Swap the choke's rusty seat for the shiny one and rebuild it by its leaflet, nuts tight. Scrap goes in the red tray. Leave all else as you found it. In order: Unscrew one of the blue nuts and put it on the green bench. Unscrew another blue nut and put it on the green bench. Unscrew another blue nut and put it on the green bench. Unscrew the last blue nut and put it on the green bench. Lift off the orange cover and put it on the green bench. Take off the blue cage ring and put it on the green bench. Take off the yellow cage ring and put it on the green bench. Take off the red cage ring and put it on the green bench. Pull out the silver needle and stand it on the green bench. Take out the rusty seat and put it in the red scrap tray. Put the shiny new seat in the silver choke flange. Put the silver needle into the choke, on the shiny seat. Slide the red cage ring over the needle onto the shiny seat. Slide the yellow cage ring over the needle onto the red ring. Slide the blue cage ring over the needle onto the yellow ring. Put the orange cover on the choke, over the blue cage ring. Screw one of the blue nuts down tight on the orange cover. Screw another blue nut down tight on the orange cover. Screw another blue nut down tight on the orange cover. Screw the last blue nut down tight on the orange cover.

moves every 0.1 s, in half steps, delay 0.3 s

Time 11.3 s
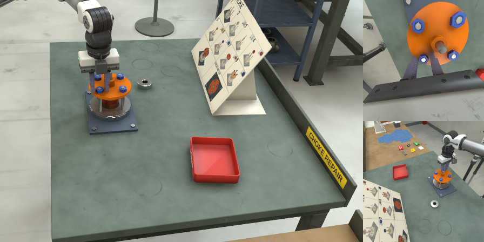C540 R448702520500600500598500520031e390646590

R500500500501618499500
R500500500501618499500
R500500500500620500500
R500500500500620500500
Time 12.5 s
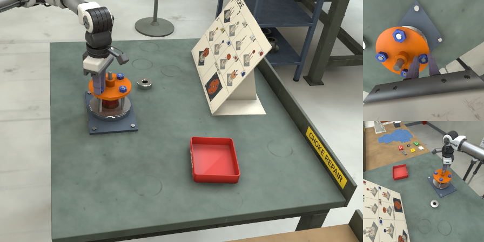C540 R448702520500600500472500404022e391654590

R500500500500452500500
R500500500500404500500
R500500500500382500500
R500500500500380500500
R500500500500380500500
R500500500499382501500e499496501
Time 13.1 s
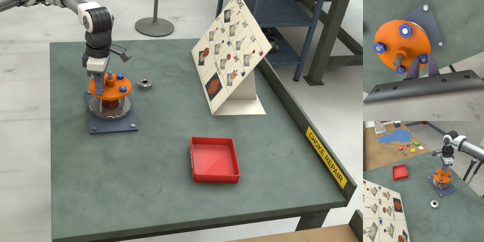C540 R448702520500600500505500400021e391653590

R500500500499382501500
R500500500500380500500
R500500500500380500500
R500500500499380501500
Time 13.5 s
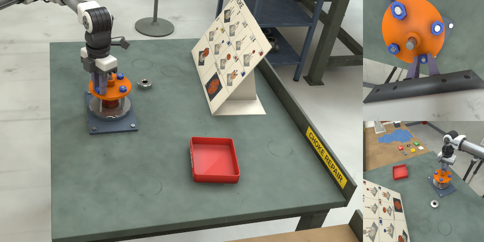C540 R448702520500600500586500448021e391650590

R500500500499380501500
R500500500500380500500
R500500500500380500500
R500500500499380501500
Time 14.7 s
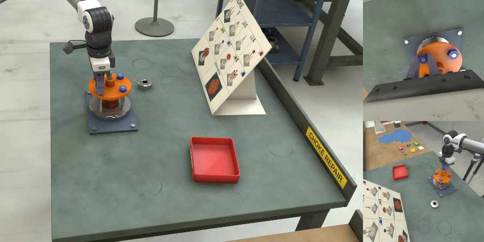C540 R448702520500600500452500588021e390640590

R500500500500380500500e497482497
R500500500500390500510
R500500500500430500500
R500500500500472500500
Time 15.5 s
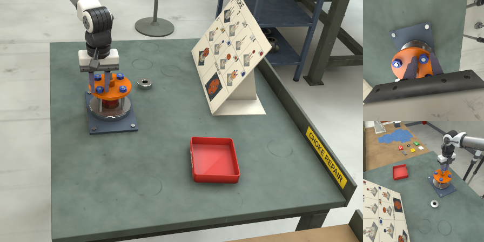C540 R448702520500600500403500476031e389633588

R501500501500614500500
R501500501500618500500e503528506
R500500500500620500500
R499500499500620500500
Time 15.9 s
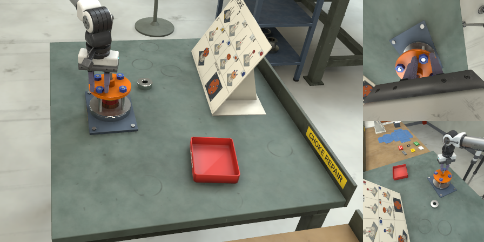C540 R448702520500600500402500521031e390636589

R500500500500620500500
R500500500499620499500
R500500500499620499500
R500500500500618500500e503520500
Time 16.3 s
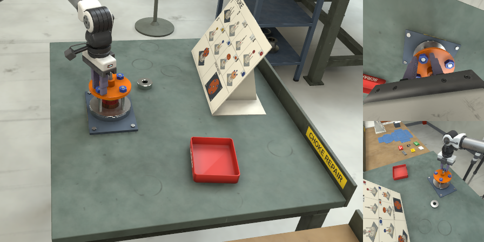C540 R448702520500600500444500583031e390640590

R500500500501618499500
R500500500501620499500
R500498500500620500500
R501500499500620500500
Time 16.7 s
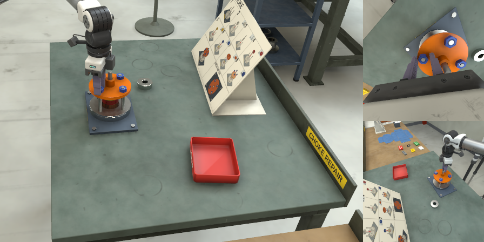C540 R448702520500600500537500593031e390645590

R500502500500620500500
R500502500500620500500e503518500
R500500500500618500500
R500500500500618500500
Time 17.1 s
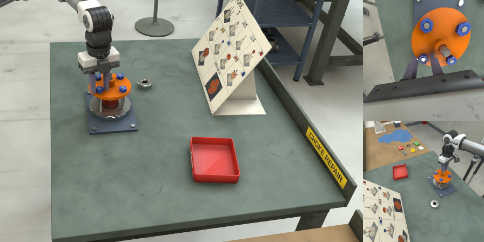C540 R448701520500600500591500541031e391647590

R500500500501620499500
R500500500501620499500
R500500500500620500500e503518500
R500500500500620500500
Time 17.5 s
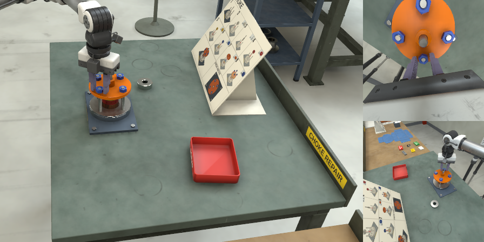C540 R448702520500600500590500457031e391650590

R500500500500618500500
R500502500500610500469
R500500500500572500500
hold
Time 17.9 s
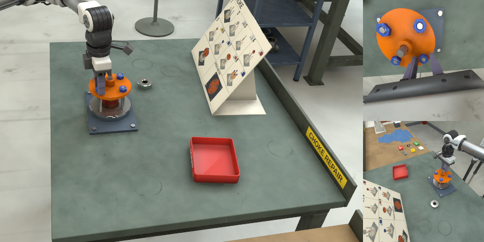C540 R448701520500600500524500403031e391652590

hold
hold
hold
R500500500500500500500
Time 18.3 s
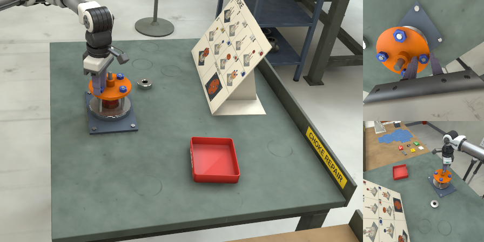C540 R448702520500600500472500404023e391653590

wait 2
R500498500500452500500
R500498500500404500500
R500498500500382500500
R500498500500380500500
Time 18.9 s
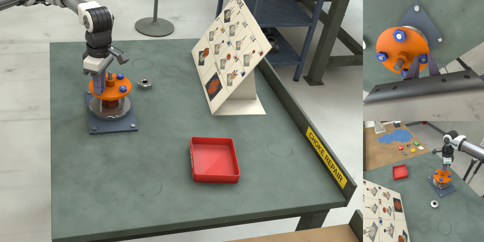C540 R448702520500600500484500401021e391652590

R500498500500380500500e499494501
R500498500500380500500
R500498500499380501500
R500498500499382501500
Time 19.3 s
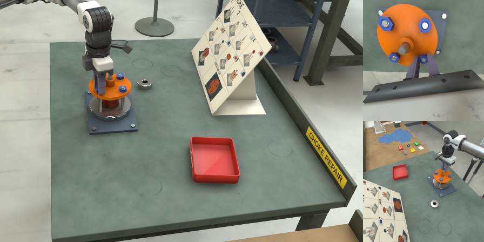C540 R448702520500600500565500424021e391650590

R500498500500382500500e500494500
R500498500500380500500
R500498500500380500500
R500498500500380500500
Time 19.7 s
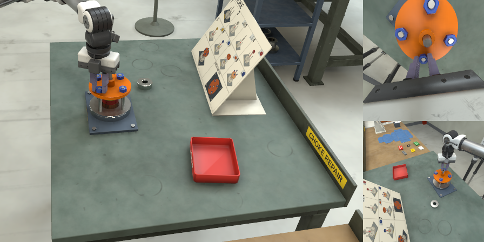C540 R448702520500600500599500489021e391649590

R500498500499380501500
R500498500499380501500e497494503
R500498500500380500500
R500498500500380500500
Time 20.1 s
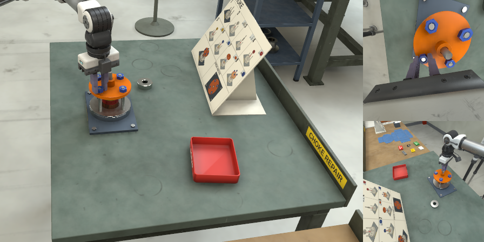C540 R448702520500600500572500569021e391647590

R500498500500380500500
R500498500500382500500
R500498500499382501500
R500498500499380501500
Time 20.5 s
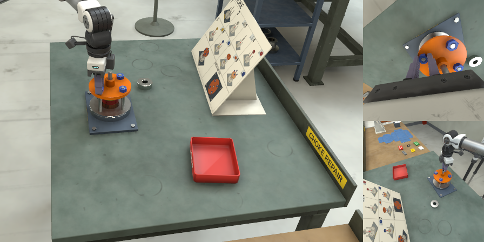C540 R448701520500600500482500598021e391644590

R500498500500380500500e499490499
R500498500500380500500
R500498500500380500500
R500498500500388500510
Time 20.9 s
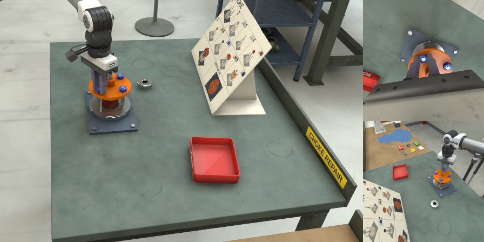C540 R448701520500600500413500550021e391641590

R500498500500430500500
R500500500500474500500
hold
R500500500500500500500
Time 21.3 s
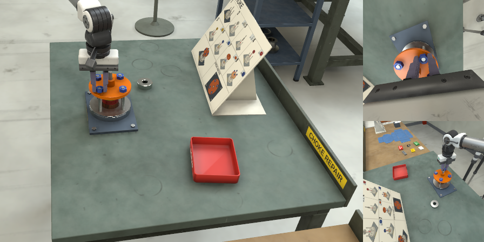C540 R448701520500600500402500481021e390638590

hold
R500500500500508500500
R500500500500548500500
R500500500500592500500
R500500500500614500500e500524506
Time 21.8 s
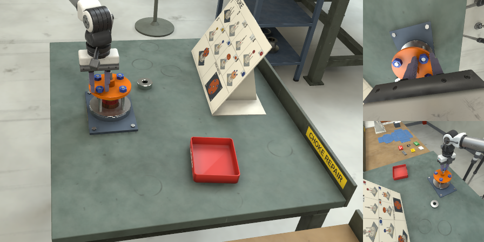C540 R448701520500600500403500477031e390637589

R500500500500620500500
R500500500500620500500
R500500500500620500500
R500500500500620500500
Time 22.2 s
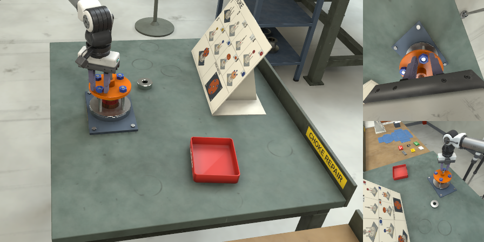C540 R448701520500600500405500531031e390640590

R500500500500620500500
R500500500500618500500e500520503
R500500500499618499500
R500500500499620499500
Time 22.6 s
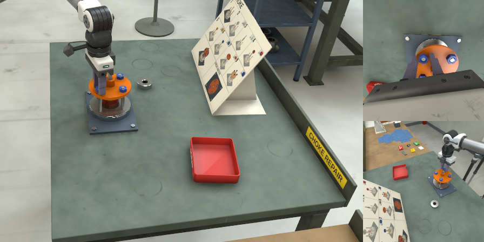C540 R448701520500600500463500593031e391643590

R501500501501620499500
R500500500501620499500
R500500500500620500500
R500500500500618500500e501514499
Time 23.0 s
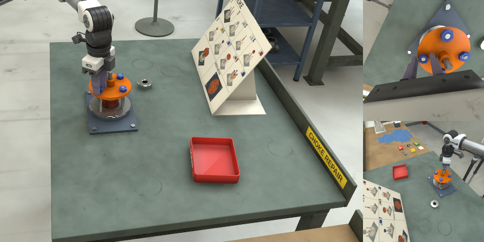C540 R448701520500600500548500588031e391646590

R500500500500618500500
R500500500500620500500
R500498500500620500500
R500500500500620500500
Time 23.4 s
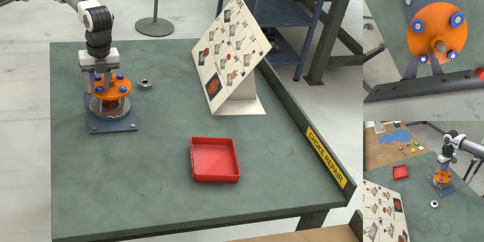C540 R448702520500600500600500510031e391649590

R500500500500620500500
R500502500501618499500
R500500500501618499500
R500500500500620500500
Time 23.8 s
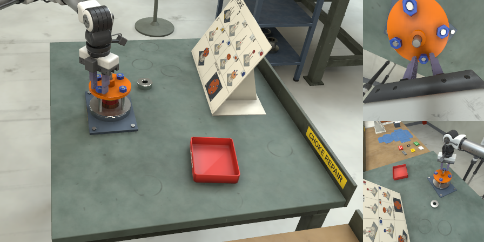C540 R448701520500600500578500438031e391650590

R500500500500612500469
R500500500500572500500
R500500500
hold
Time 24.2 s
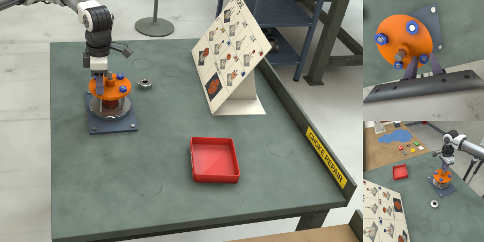C540 R448701520500600500503500400031e391652590

hold
hold
hold
hold
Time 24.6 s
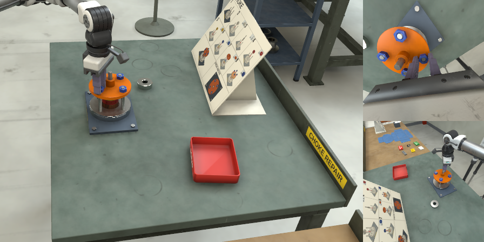C540 R448701520500600500472500404021e391652590

R500500500500452500500
R500500500500404500500
R500500500500382500500
R500500500500380500500
R500500500500380500500
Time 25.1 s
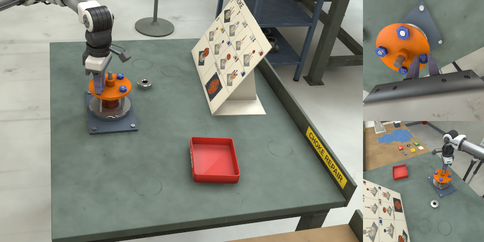C540 R448701520500600500505500400021e391651590

R500500500499382501500
R500500500499382501500e499496501
R500500500500380500500
R500500500500380500500
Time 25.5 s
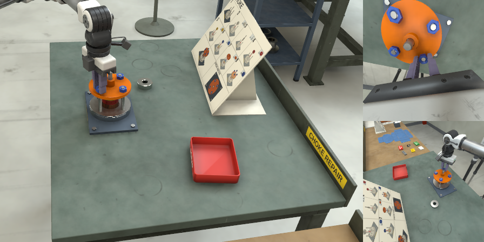C540 R448701520500600500573500431021e391649590

R500500500499380501500
R500500500499380501500
R500500500500380500500
R500500500500380500500
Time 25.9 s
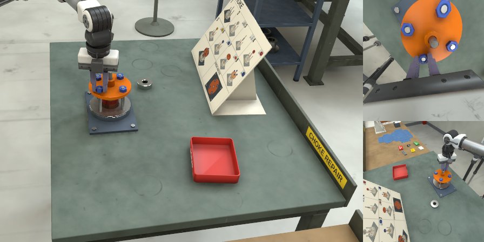C540 R448701520500600500599500511021e391647590

R500500500499380501500
R500500500499380501500
R500500500500380500500
R500500500500382500500
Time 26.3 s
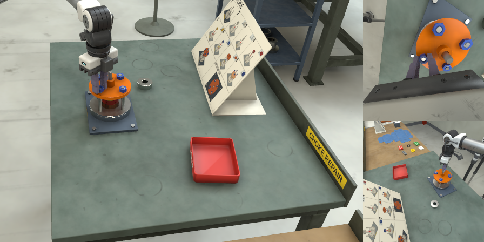C540 R448701520500600500555500583021e391643590

R500500500500382500500e497484497
R501500501500380500500
R501500501500380500500
R501500501500380500500
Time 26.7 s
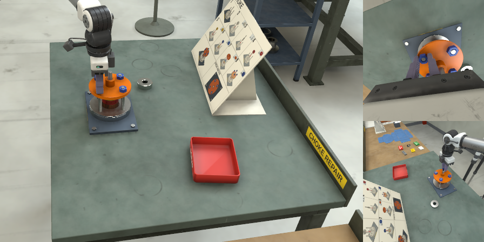C540 R448701520500600500472500596021e390639590

R501500501500380500500
R501500501500380500500e497480497
R500500500500388500510
R500500500500430500500
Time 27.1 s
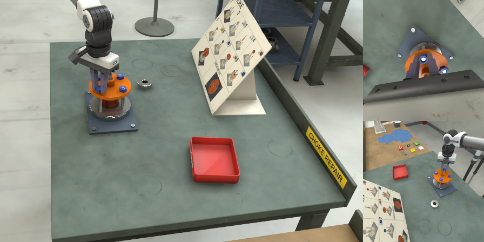C540 R448701520500600500404500530021e389633588

R500500500500474500500
hold
R500500500500508500500
R500500500500548500500
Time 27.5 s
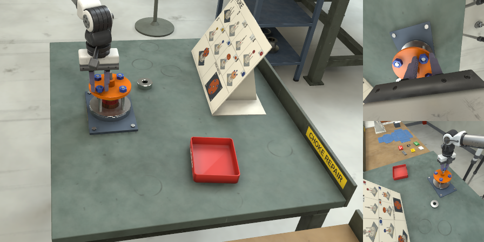C540 R448701520500600500403500477031e389630588

R500500500500592500500
R501500501500616500500
R500500500500620500500
R500500500500620500500e501530507
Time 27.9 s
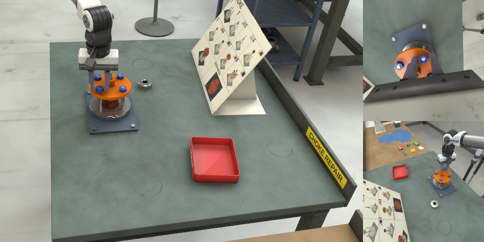C540 R448701520500600500401500510031e389632588

R500500500500618500500
R500500500500618500500
R500500500500620500500
R500500500500620500500
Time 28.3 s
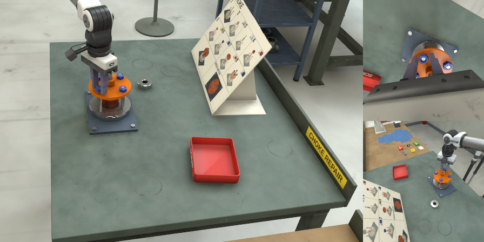C540 R448701520500600500435500576031e390636589

R500500500499620499500
R500500500500620500500
R500500500500620500500e501526504
R500500500500618500500
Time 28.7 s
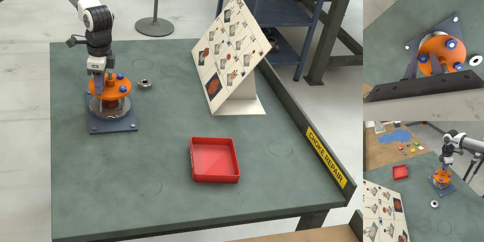C540 R448701520500600500527500596031e390641590

R500502500500618500500
R500500500500620500500
R500500500500620500500
R500500500500620500500
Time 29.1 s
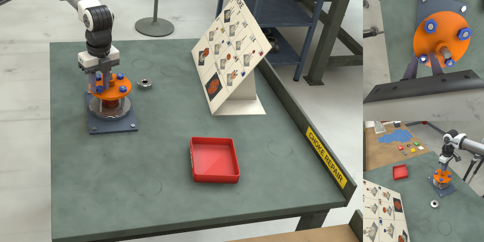C540 R448701520500600500586500551031e391645590

R500500500500620500500
R500500500500618500500
R500500500499618499500e500516500
R500500500499620499500
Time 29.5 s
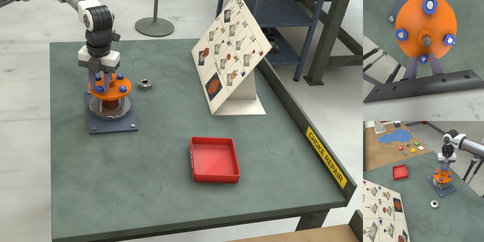C540 R448701520500600500590500456031e391648590

R500500500501620499500
R500500500501620499500
R500500500500612500469
R500500500500570500500
